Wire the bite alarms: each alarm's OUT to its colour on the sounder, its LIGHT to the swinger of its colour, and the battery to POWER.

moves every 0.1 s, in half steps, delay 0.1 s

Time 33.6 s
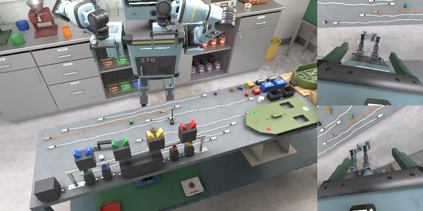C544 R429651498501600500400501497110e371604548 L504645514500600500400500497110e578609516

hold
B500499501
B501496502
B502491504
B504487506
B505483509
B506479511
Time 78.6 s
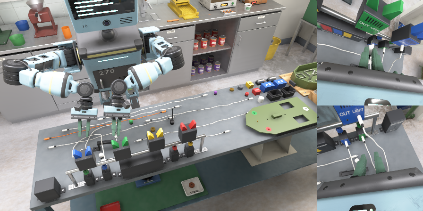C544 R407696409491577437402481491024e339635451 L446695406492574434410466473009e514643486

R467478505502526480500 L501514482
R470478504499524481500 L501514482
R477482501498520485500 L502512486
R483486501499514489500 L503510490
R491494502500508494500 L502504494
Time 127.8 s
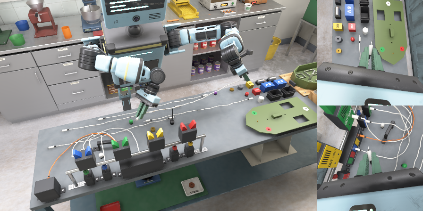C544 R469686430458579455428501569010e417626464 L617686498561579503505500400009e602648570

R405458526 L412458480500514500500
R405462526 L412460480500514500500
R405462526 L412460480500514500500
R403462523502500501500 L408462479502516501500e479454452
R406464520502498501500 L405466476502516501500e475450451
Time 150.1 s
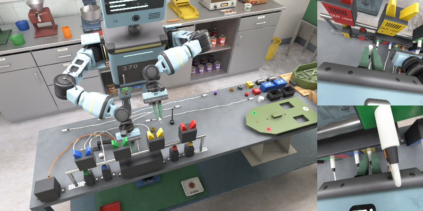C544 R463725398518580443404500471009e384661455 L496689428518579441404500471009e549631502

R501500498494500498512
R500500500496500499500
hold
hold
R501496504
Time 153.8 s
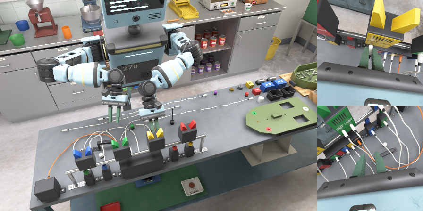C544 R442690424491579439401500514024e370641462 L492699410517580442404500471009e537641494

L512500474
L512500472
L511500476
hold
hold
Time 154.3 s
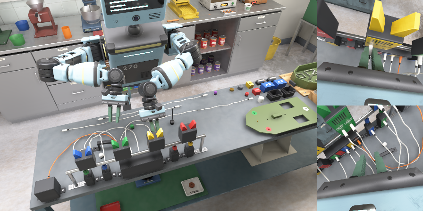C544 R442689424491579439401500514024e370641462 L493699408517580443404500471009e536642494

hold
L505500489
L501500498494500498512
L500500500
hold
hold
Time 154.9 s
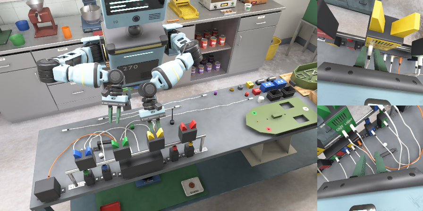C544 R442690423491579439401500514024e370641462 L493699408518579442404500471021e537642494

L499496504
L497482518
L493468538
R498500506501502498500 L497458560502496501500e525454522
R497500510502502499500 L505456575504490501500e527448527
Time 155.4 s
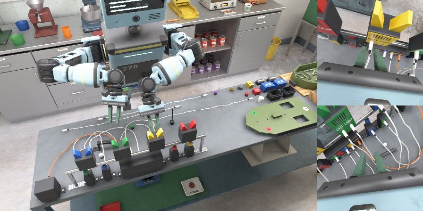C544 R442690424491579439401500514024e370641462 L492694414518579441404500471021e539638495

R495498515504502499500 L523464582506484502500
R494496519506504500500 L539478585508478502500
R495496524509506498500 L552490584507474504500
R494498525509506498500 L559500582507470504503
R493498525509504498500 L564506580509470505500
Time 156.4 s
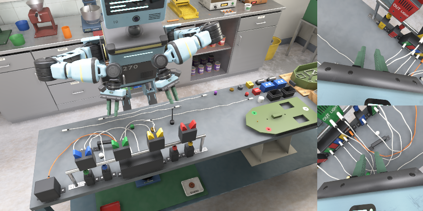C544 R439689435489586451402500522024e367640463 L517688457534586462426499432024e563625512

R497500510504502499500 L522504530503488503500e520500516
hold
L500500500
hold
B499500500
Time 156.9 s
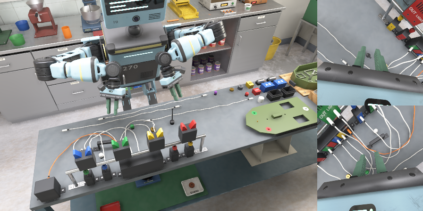C544 R438689437489587453403500523024e367640463 L521689462535587466432500427024e568624517

B491504501
B479510502
L502498507 B470514503
B471514503
B482509502
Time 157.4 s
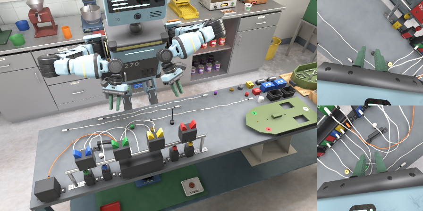C544 R440689447489588453403500522024e368640471 L523689472535587467432500427024e569624525

hold
hold
hold
hold
hold
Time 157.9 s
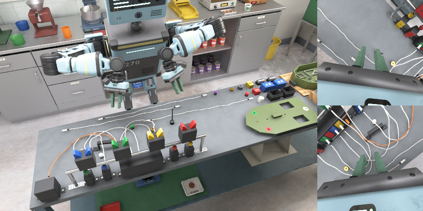C544 R441689449489588453402500522024e370640475 L524689475536587467432500427024e570624530

hold
hold
hold
hold
R501500503 L505500504
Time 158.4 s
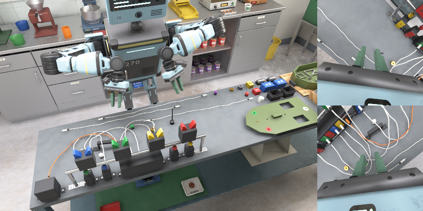C544 R441689450489588453402500522024e370640475 L524689475535587467432500427024e570624530

R511500505500508500500 L529500509500492500500
R520502508500516500500 L557502518500484500500
R531504514500522500500 L584504526500480500500
R537506516500524500500 L599508531500476500500
R536508518500526500500 L606510535500474500500e556516561
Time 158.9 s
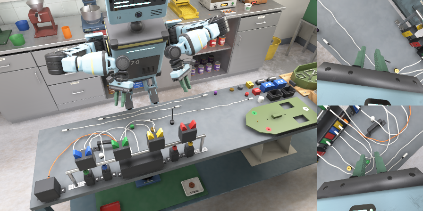C544 R446689452484588454406500534024e376639473 L538689480539587471441500419024e577626536

R536512518500526500500e563482492 L605514534500474500500e553514565
R536516518500526500500e564474497 L603516532500474500500
R536516518500526500500e563478499 L603518534500474500500
R535520517500526500500e561484500 L603522534500476500500
R535518517500526500500e561480504 L603520534501476498500
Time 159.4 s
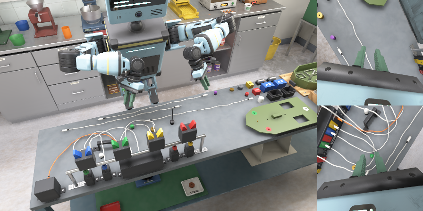C544 R455693456474588459416500554024e393634471 L563693488544588480460499408024e591631553

R536516518500524500500 L603518532501476498500
R536518518500524500500 L603520534500476500500
R536518518500524500500 L603520534500476500500
R536518518500524500500e556498507 L601522533500476500500e521542548
R535518517500524500500e557488513 L601520531500476500500e518544543
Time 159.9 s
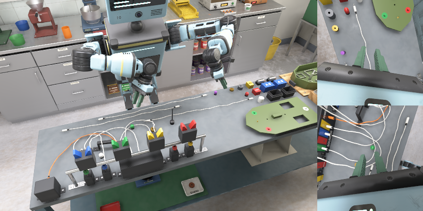C544 R466698462464588467432500573024e409634471 L593699498548588492484500401024e600641569

R535520517500526500500e555496511 L601522533501476498500e512534541
R535526517500526500500 L597528532501476498500
R533538514500526500500 L596538529500476500500
R531552514500524500500 L590552528500476500500
R528562511498524499500 L580564525500476500500
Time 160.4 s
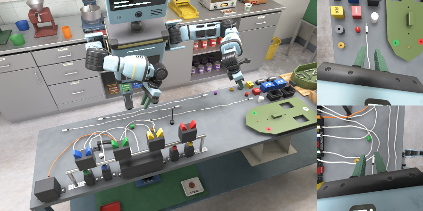C544 R475706466457587477452500588024e423635474 L619707506548588503506500400024e604650580

R524574510498522499500 L569574521500478500500
R520580508500520500500 L559578518501480498500
R517572505500518500500 L546570514501482498500
R513554504501514498500 L533554508498486499500
R508530502 L517530505
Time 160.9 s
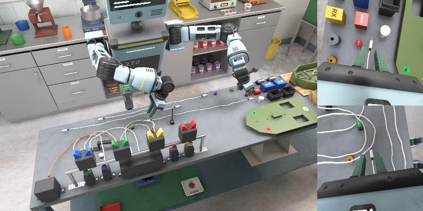C544 R481724468453587485469500595024e434649474 L635726511547587513525501403024e604656578

R502510501 L506510502
hold
R500500500500500500500
R500500500
hold
hold
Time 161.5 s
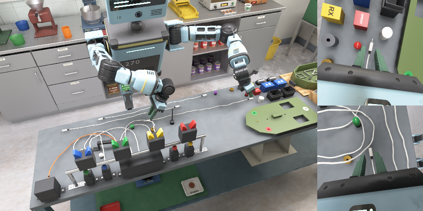C544 R481727468454587486471500596024e435651474 L637729512547588513527500404024e604657578

R492514500500504500495 L508514500500502500495
R486528498500506500494 L516526501500502500494
R486532498500506500500 L515530500
R490524497 L509526499500502500500
R496522499 L503524499
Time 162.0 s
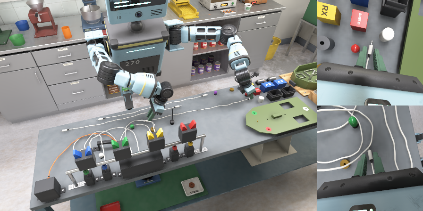C544 R479732468453587488475500597018e434654473 L639734512547588512526500403018e604658577

R498520499 L502520501
R500512500 L500512500
hold
hold
hold
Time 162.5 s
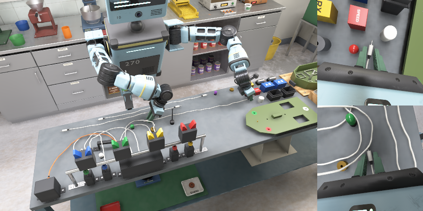C544 R479735468453587488475500597018e434656473 L640737512547587512525500403018e604660575

R500502500500500500482 L500504500500500500482
hold
hold
hold
R503486499500498500500 L501486498500502500500
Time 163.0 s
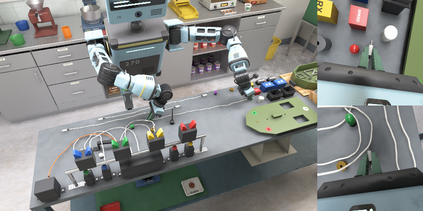C544 R479735468453587488475500597010e434656473 L640737512547587512526500403009e604660575

R503456499500494500500e495462503 L501456498500506500500
R503424499500488500500e489446503 L498422499500508500500
R504404501500484500500e484436505 L496400501500510500500
R504396501500484500500 L495392503500512500500
R504392499500484500500 L496388499500512500500
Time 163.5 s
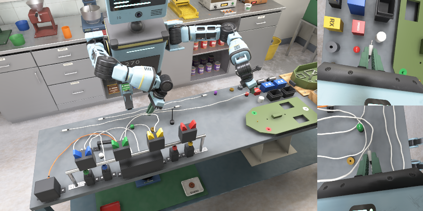C544 R479721468455588484467500594010e432647473 L639723512548587509520500402009e605657581

R497394497499482502500 L489392496502512501500
R484398491499480502500e473420521 L475394492502514501500
R465408483500482500500e457422518 L455404484500514500500
R445422475502484501500e433444507 L434420477500514500500
R428438467502484501500e416462499 L416436468500516500500
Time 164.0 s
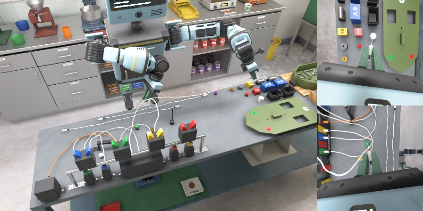C544 R475692466458588475450501587010e424627477 L632692509548588502506499400009e604651584

R418450462500484500500 L406450465502516501500
R416458461500486500500 L402458466502514501500e490466464
R415458463499486502500 L402458466500514500500e487460460
R417458464499486502500 L402458464500514500500e484460455
R416460461500486500500 L402460464500514500500e482464450
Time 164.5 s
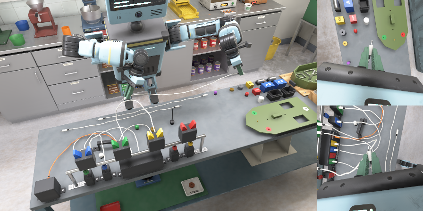C544 R453679456462587470438500579010e400620478 L607679500549587496492500400009e602643576

R418462462500486500500 L400462465500514500500e478462449
R421464465500486500500 L400464465499516502500e472460447
R430468468499484502500 L398470464499516502500e467458444
R438478470501482503500 L397478462500518500500
R451486475500480500500 L395484461500520500500
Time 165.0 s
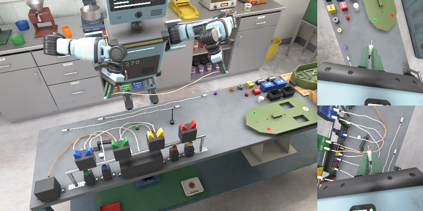C544 R432669446467587465427500569010e377620482 L580669490547587489478500403009e595632562

R462496480500478500500e451524508 L395496461502522501500
R471500485500478500500 L395502461499522502500
R479506487500478500500 L395508461499522502500
R491510489498476499500 L395512461500524500500e448482438
R505514489498474499500 L396514457503526499500e442482438
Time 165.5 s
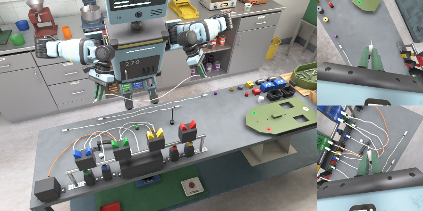C544 R423669442475587459415500553010e364625485 L551669480544588480458500409009e584626545

R526516491499472496500 L397516454505528497500
R550518493498470493500 L401518448508532496500
R575518494497468491500 L412518446508532494500
R599518497496468486500 L422518442511532491500
R614518496496468484500e550502474 L432518443512532489500
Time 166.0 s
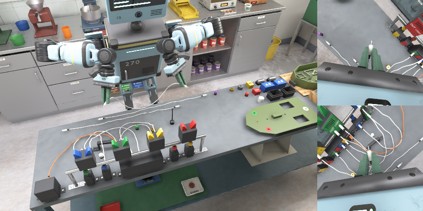C544 R433673440489587452405505530010e364628483 L528673468541587474438507422009e567624528

R619518495496468484500e556502473 L440522444512532487500
R615522485497468482500e554512473 L449530442511532485500
R606528470500468481500 L458544439512532483500
R589532448500470481500 L472562435510532482500
R566538428500472481500 L490578436510530482500
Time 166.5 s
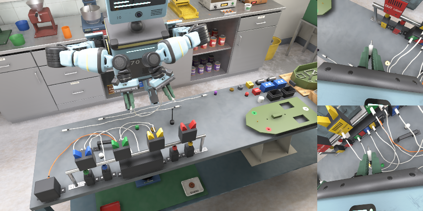C544 R463678436516586451402519502010e378631476 L512680453545585472420524445010e548628515

R548540420501474484500 L510590440507526483500
R532538422502478486500 L523594444506522487500
R527536433501482490500 L535594448503518490500
R526536449500486494500 L542592452502514492500
R527534466499490496500 L547590456501510496500
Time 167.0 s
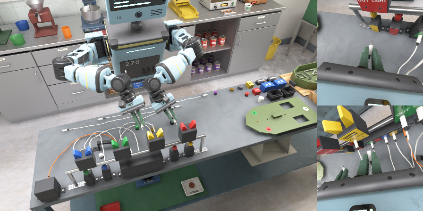C544 R477689416538583459408533479010e384644470 L516706436549581467414539467010e541642508

R525532480501492498500 L551588457499508497500
R522526490500492500500 L549576465498508499500
R517520493 L539562474
R510512495500498500500 L526538485500502500500
R503506497 L509516492500502500500
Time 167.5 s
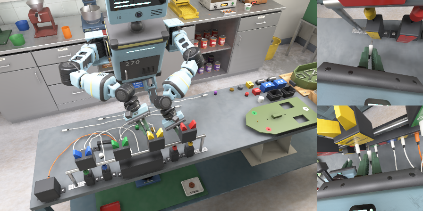C544 R483696412542582462410534473010e390650468 L526725427548580464413541473010e542656506

R500500500 L501502498
hold
hold
hold
L502500492
L504500487
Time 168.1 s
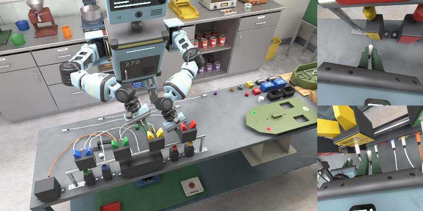C544 R483697412542582462410534473010e391650467 L528727426548580464412541474010e542658506

L505500485
L504500487
L504500489
L504500489
hold
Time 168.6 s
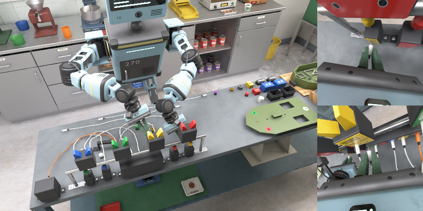C544 R483697412542582462410534473010e391650467 L529727423548580464412541474010e540659505

L504500495
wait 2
L505500489
L507500483
L508500481
L510500480
